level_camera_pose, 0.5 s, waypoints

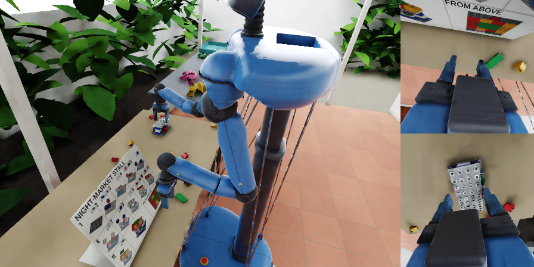R -229 806 1376, -1 100 0, -95 0 31, 74. L -102 811 683, 0 100 0, 28 0 96, 50. Base. Camera 898, 3 55 83, 100 -5 0
R443701594499600500405500531074 L475703421500600500528500596050 B500500500

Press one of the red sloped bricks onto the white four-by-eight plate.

R469702552500600500422500562048
